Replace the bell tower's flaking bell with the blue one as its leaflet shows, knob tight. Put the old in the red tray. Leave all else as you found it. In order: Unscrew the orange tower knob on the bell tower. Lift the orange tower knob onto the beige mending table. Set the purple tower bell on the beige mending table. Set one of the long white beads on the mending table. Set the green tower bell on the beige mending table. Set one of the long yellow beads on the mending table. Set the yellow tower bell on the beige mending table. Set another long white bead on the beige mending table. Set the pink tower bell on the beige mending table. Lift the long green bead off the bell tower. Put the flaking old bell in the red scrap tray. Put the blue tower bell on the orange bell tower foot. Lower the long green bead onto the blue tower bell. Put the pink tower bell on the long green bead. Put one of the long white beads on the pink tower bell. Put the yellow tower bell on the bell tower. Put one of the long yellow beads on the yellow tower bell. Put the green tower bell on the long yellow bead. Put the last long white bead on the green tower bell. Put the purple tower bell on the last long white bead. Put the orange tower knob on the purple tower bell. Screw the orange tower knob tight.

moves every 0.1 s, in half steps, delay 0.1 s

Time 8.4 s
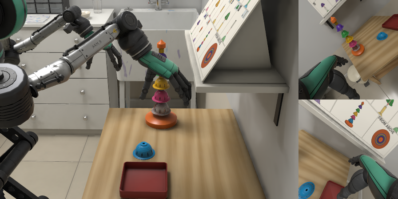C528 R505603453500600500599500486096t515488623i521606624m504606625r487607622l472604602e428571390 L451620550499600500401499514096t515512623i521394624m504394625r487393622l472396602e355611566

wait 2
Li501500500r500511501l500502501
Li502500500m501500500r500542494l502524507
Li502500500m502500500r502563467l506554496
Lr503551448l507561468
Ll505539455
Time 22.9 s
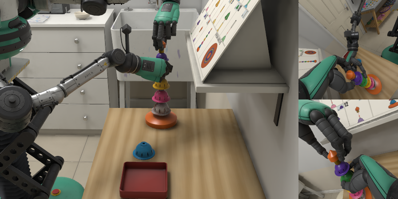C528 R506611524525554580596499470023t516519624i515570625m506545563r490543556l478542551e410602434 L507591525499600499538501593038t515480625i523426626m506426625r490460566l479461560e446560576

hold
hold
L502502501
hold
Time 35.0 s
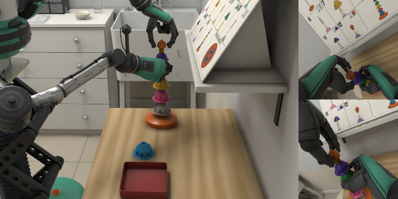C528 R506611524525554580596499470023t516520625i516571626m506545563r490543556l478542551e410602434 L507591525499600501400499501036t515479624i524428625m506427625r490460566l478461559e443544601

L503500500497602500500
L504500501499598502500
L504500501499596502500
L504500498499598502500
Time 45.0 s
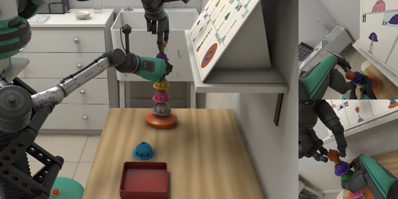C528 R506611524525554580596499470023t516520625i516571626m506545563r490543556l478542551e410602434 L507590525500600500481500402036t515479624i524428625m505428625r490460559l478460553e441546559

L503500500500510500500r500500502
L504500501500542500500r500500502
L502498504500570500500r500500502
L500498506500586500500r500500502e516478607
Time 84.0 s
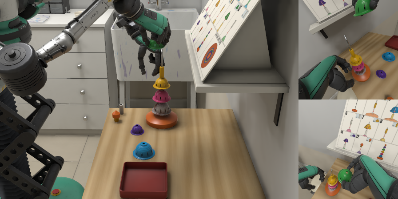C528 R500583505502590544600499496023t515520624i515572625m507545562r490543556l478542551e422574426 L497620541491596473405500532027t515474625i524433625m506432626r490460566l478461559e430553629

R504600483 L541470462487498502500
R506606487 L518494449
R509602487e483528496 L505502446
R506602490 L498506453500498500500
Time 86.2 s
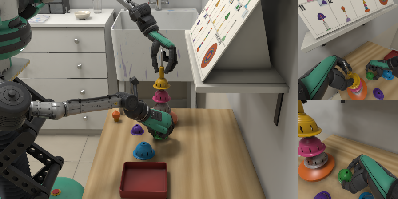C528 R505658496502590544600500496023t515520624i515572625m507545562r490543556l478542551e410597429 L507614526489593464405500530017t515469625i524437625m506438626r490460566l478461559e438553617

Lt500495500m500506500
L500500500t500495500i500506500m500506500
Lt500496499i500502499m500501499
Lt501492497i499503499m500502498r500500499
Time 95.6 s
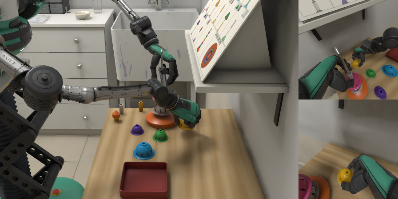C528 R528653503501590544600501496027t515517624i515574626m507545562r489543556l478542551e426595449 L507626526489593464405500530026t515474624i524433625m506433625r490459566l479461560e440550613

R499520502
R499506502
Rt502511499
hold
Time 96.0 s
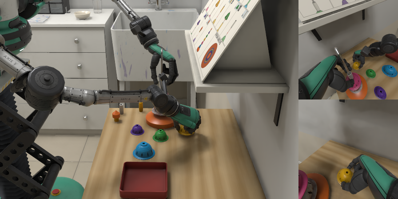C528 R529657503502590544600500496027t515517624i515574626m507545562r489543556l478542551e426597452 L507626526489593464405500530026t515474624i524433625m506433625r490459566l479461560e440550613

hold
hold
R502498501
R502496501
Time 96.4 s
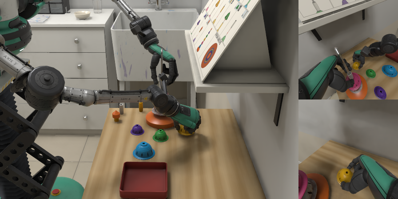C528 R529657504502590544600500496027t516517625i515573626m507545562r489543556l478542551e426597453 L507626526489593464405500530026t515474624i524433625m506433625r490459566l479461560e440550613

hold
hold
hold
R500506500 Lt500495500i500504500m500505500
R499514502
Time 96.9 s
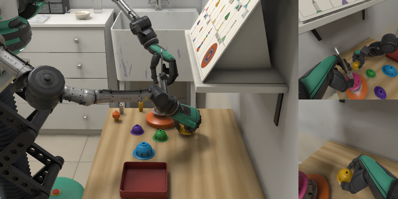C528 R529657504502590544600500496027t516517625i515573626m507545562r489543556l478542551e426596453 L507626526489593464405500530026t515474624i524433625m506433625r490459566l479461560e440550613

R497516500 Lt500495500i500505500m500505500
R498512499t500509499i500492499 Lt500496500i500505500m500505500
Rt500503500i500497500 Lt500496500i500505500m500505500
Rt500499500i500501500 Lt500496500i500505500m500505500
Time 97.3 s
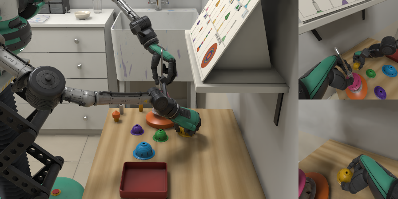C528 R529660504502590544600500496028t516516625i515573626m507545562r489543556l478542551e426597454 L507626526489593464405500530013t515468624i524439625m506440626r490459566l479461560e440550613

Ri500502500 Lt499500500i500505500m500506500
Rt500498500i500502500 Lt500497499i499501499m500501499
Rt500498500i500502500 Lt500492498i499502499m500502498r500500498l500500499
Rt500495500i500507500m500499502r500499501l500499501 Lt501487496i499503498m500503497r500500497l501500497
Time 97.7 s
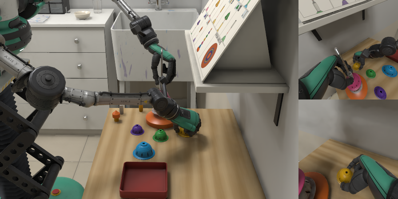C528 R529660504502590544600500496031t516514625i515575626m507545562r489543556l478542551e426597454 L507626526489593464405500530011t515468625i524441625m506443626r490459566l479461560e440550613

Rt499493500i500511500m500499506r501497503 Li499505498m499505497
Rt499495499i500511499r500498506l500499504 Li499506498m499507497r500500497l501499497
Rt499498500i500504500m500500506r500499505 Lr500500497l501500498
R500496500i500499500m500500506l501499506 L500496500l500500498
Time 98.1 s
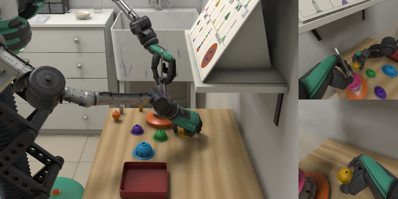C528 R529660504502590544600500496041t515509624i515586625m507544568r490540560l478540553e426597454 L507626526489593464405500530009t515465624i524441625m506442625r490460563l479460556e440550613

R502484501m500500505r500500502l501500503 L500482500t501489497r500500497l500500498
R500468500t500499500i500501500r500500502l500500503 L500464500
R496446502i500501500m500500502r500500502l500500502 L499442502r500500497l500499498
R487430502r500500502e494482458 L499428502e489464509
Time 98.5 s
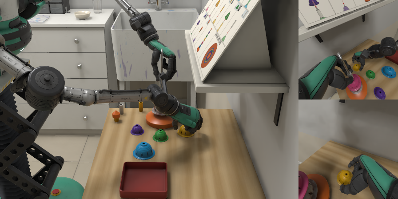C528 R529656504502590543600500496041t515508625i515585625m507544573r490540563l478540558e426597453 L507621526489593464405500530009t515466624i524442625m506442625r490460559l479460554e439549613

R460428510r500500502 L498432499511500496500
R433438516 L498446496522500493500r500499498l500499498
R419444520502500501500l501499501 L497454495529500491500
R421448524 L497458495533500489500
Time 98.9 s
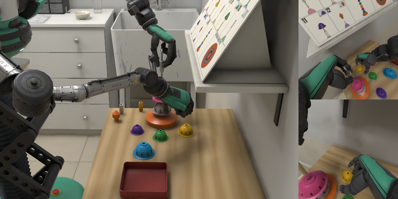C528 R518641506502590543600499495042t515508625i515586625m507544574r490540566l478540559e422595441 L507607526492596474404500530008t516465624i524442625m506442625r490459557l479459552e438540613

R439464540 L497460495536500489500t500489497r499499499
R461482554502498501500 L497460495535500490500
R482498561 L498460496532500491500e497456455
R495506557 L500458497526500491500
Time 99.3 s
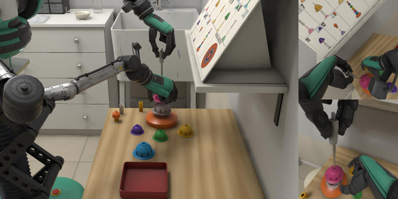C528 R507634515502590544600500496042t515508625i515586625m507544574r490540566l479539560e418596436 L506599525500600500405500530007t516465624i524442625m506443625r490458556l478459551e438531604

R502506547 L500448500511500496500
R502504534e513500522 L499440502495500503500
R500502521e509498511 L499438504490500505500
L502442507492500503500m500504498r500499500
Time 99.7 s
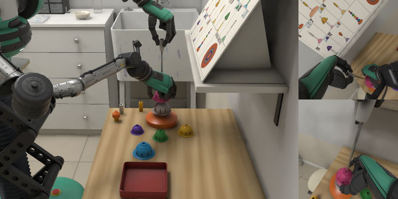C528 R507636524502590544600500496042t515508625i515586625m507544574r490540566l479539560e421597443 L507587525501600505405500530007t516465624i524442625m506444625r490458556l478459551e437525601

L512458516493502502500
R500498497 L523478531496502502500
L520522538497510500500e499518528
L510564540497520500500e500532540
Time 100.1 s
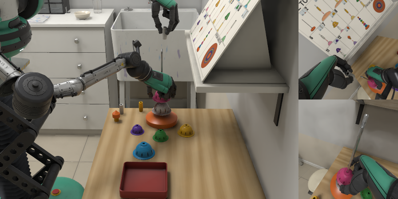C528 R507636525502590544600500496042t515508625i515586625m507544574r490540566l479539560e421597443 L510580530500600500405500532007t515465624i524442625m506443625r490458556l478459551e435525605

L500590537500526500500e502546544
L492598533500528500500e503550540
L491602529500530500500e500550537
L494602529500530500500e502554528
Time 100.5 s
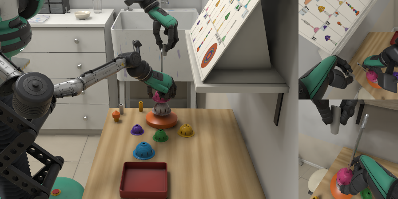C528 R507636525502590544600500496042t515508625i515586625m507544574r490540566l479539560e421597443 L509600538500600500413500550007t515465624i524442625m506443625r490458556l478459551e436533614

L499604526500530500500e507558517
L509604521500530500500e509566508
L524602515500532500500t499490496e515576492
L535600509500532500500e518584476
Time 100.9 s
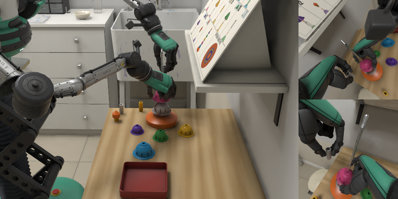C528 R507636525502590544600500496042t515508625i515586625m507544574r490540566l479539560e421597443 L510623543500600501427499568007t515465624i524442625m506443625r490457556l478459551e437546618

L546594502498530499500e520588459
L549590498498528499500
L535584496498520499500
L520574496500510497500
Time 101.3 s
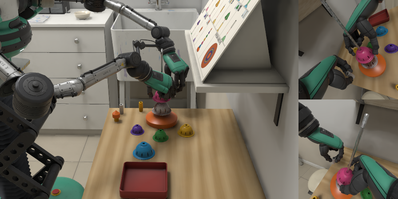C528 R507636525502590544600500496042t515508625i515586625m507544574r490540566l479539560e421597443 L520644544499600500443499583007t515465624i524442625m506443625r490457556l478459551e441566609

L510558498500504497500
L503540500
L500520500
hold
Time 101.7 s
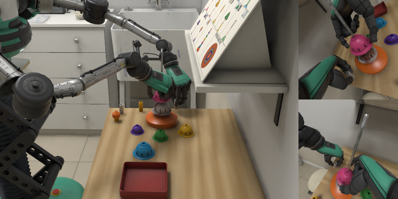C528 R507636525502590544600500496042t515508625i515586625m507544574r490540566l479539560e421597443 L521656544500600500446500584007t514465624i524442625m506443625r490457556l478459551e441576601

hold
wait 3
Rt500504500i500495500
hold
Ri500495500
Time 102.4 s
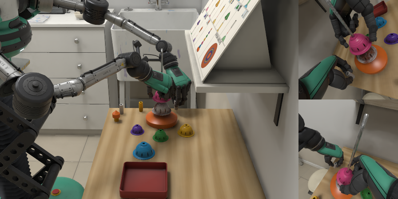C528 R507636525502590544600500496041t515508625i515585625m507544574r490540566l479539560e421597443 L521656544500600500446500584007t514465624i524442625m506443625r490457556l478459551e441577601

Rt500503500i500495500 L500500500
Rt500503500i500495500 L500506503492500501500
Rt500503500i500495500 L500512506485500502500
Rt500503500i500498500 L501514508486500501500t501490497i498506498m500504499
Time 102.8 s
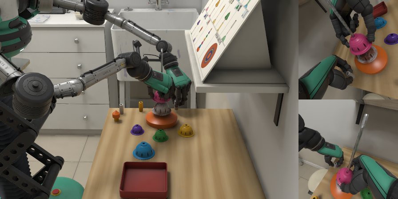C528 R507636525502590544600500496033t515513625i515578626m507544574r490540566l479539560e421597443 L521657543500600497446502584007t514465624i524442625m506443625r490457556l478459551e441578601

Rt500501500i500498500 L500512503t501492498i499505499m500503499
Rt500506499i500493499m500500498r500500499l500500499 L500506500497500500500t500497500i500502500m500501500
Rt501510499i501489498m500500497r500500497l501500497 Lt500501500i500499500m500500499
Rt500511499i501488498m500500497 Lm500499500
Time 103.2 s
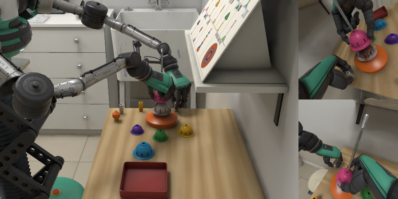C528 R507636525502590544600500496032t515513625i515577626m507544574r490540566l479539560e421597443 L521659544499600491446508584008t515465624i524442626m506443625r490457556l478459551e440582600

Rt501512499i502487498m500500497r500500497l501500497 Lt500502499i500498499m500498499
Rm500500497r500500497l501500497 Lt500502500i500497500m500497500
Ri501488498m500500497 Lt500506500i500494500m500492500r500501501l500501501
Rm500500497r500500497l500500498 Lt500506500i500493500m500492500r500503503l501502503
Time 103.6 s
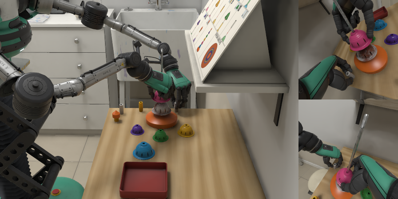C528 R507636525502590544600500496030t515514625i515576625m507544570r490540562l479539556e421597443 L521659544499600491446508584013t515468624i524439625m506441625r490457556l478459551e440582600

Rm500500497r500501497l500500498 Li500495500m500494500r500502506l500502505
hold
R500496500t500512498m500500497r500501498l500501498 Lr500500503l500500502
R500482500 Lr500500502l501500502
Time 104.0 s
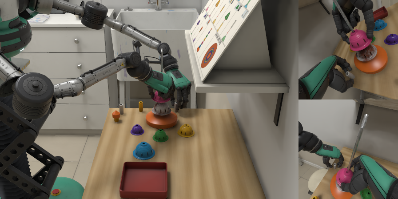C528 R507636525502590544600500496030t515514625i515576625m507544566r490540559l479539553e421597443 L521659544499600491446508584025t514473624i524433625m506433625r490460561l478461555e440582600

R500464500 Lr500500502
R500438500m500501498r500501499l500501499 Lr500500502
R500416500 L499498502r500500502l500500502
R500404500 L499486502r500500502
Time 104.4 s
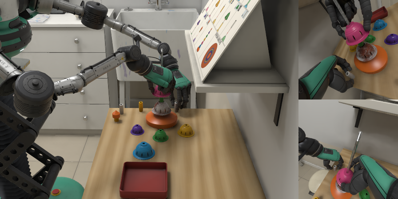C528 R507628525502590544600500496031t515514624i515576625m507544564r490541557l479540552e422595442 L521659544499600491446508584026t514474624i524433625m506433625r490460564l479461557e440582600

R500400500r499501499l500501499e521460497 L499470502l500500502
R499398502e524456500 L496454499499496502500
R500400500e523458504 L493444499497490503500e501456535
R499400502e523460507 L486452498493482508500
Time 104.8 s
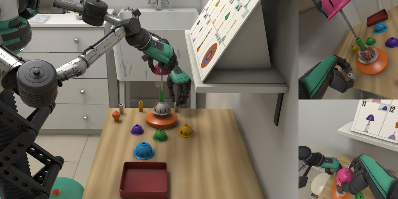C528 R507607524502590544600500496031t515514624i515576625m507545563r490542556l478541551e427587441 L521653544499600490445508583026t514474624i524433625m506433625r490460566l479461559e440578604

R497400500e522458506 L481464497491474511500
R482410490 L479476497491472513500
R462422477 L479476497490470512500
R438458462 L477478496490470512500
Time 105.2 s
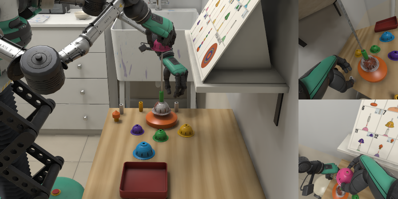C528 R505586524502590544600500496031t515514624i515576625m507545563r490542556l478542551e431579442 L517645543494599484431508572026t514474624i524433625m506433625r490460566l479461560e439570612

R424496453 L477478496490470512500
R430540455 L478480494491470513500
R442574463 L478480494491470513500e499448507
R452594469 L480480493490470512500
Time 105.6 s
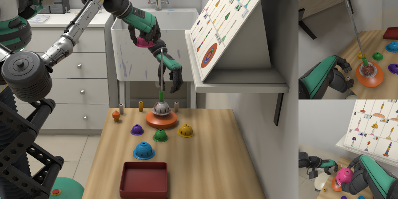C528 R491584515503590544600499496031t515514624i515576625m507545563r490542556l478542551e423580430 L512640542491596475416506553026t514474624i524433625m506433625r490460566l479461560e438562617

R458598472e436526452 L479482487491470511500e500454500
R458600472 L480490472492476509500e504478493
R458598472 L483496456493482508500e507498485
R460596473 L489502448496490505500e513512476
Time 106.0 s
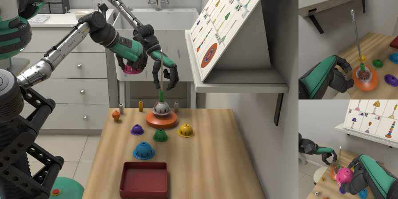C528 R481605508502590544600500496031t515514624i515576625m507545563r490542556l478542551e409587420 L508637538490594466406502534026t514474624i524433625m506433625r490460566l479461560e438553617

R460596473 L496504449499496502500
R459598475 L499506459
R459596475 L501504469
R460596473 L499502483
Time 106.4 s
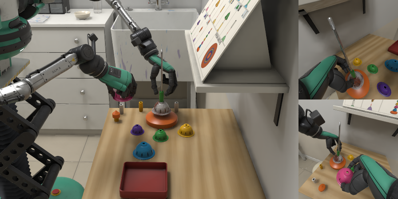C528 R472627503502590544600500496031t515514624i515576625m507545563r490542556l478542551e395590414 L507637528489593464405500530026t514474624i524433625m506433625r490460566l479461560e441555611

R463596476
R472588484
R484576491e485514505
R493560496
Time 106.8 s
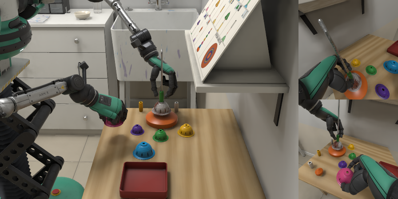C528 R465647498502590544600500496031t515514624i515576625m507545563r490542556l478542551e386592411 L506638526489593464405500530026t514474624i524433625m506433625r490460566l479461560e441555610

R497542497
R498522499
hold
R500500500
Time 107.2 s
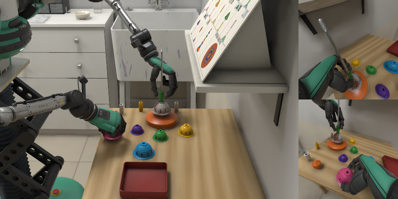C528 R464657497502590544600500496031t515514624i515576625m507545563r490542556l478542551e385595413 L507638526489593464405500530026t514474624i524433625m506433625r490460566l479461560e441555610

hold
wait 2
R500506500 Lt501497500i500504500m501504500
R500512500 L499500502
R499514502 Li500505500m500504500
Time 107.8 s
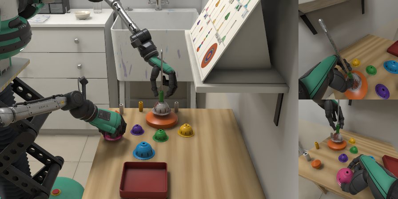C528 R464658497502590544600500495031t515514624i515576625m507545563r490542556l478542551e385595413 L507638526489593464405500530023t515472624i524434625m506435625r490460566l479461560e441555610

R499510502t501509499i501491499r500501500 Lt500497500i500505500m500504500
R498506499t500503500i500497500 L498500499i500505500m500504500
Rt500499500i500501500r500499500 Lt500497500i500505500m500504500
Ri500501500r500499500 Li500505500m500504500
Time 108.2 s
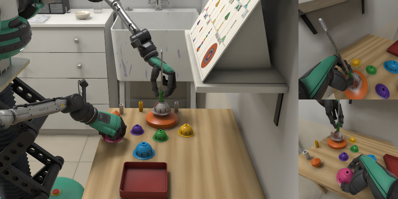C528 R464660497502590544600500495032t515514624i515576625m507545563r490543556l478542551e384596414 L506638526489593464405500530014t515469624i524440625m507440625r490460566l479461560e441555610

Rt500498500i500502500 Lt500497501i499505500m500504501
Rt500498500i500502500 Lt500501500i499501499m500499500
Rt500494500i500506500m500500502r500500501l500499501 Lt500497499i499502499m500501499l500500499
Ri500507500m500499506r500498503l500499503 Lt501492497i499504498m500503498r500500497l501500498
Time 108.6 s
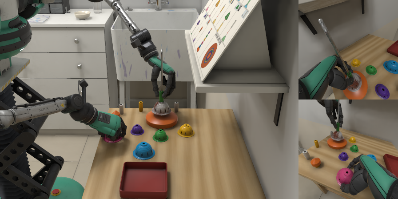C528 R464660497502590544600500495035t514511624i515579625m507545563r490542556l478542551e384596414 L506638526489593464405500530012t515469624i524442626m506441625r490460566l479461560e441555610

Rt500497500m500498507r500499506 Lt501493498l501500497
Rm500499507r500499504l501499506 Li499505499r500500497
R500496500t501500500m500500506r500500503l501500504 L500496500t500494499r500500497l501500497
R500486500r500500502 L500484500r500500497
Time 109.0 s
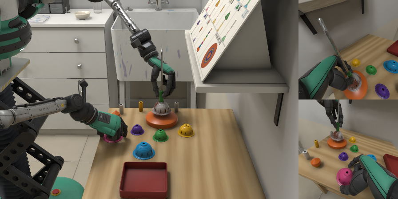C528 R464660497502590544600500495042t514507624i515585625m507543571r490540561l478540556e384596414 L506638526489593464405500530009t515467624i524443626m507442625r490460563l479461557e441555610

R502470501r500500502l500500502 L500466500t500493498r500500497l500500498
R504450501r500500502 L499438502m499503499r500500497l500500498
R510438501t500498500i501503500r500500502 L499418502l500500498e492456512
R541452504r500500502l500500501 L499408502t501493498i499505498m500504498r500499498l500499498
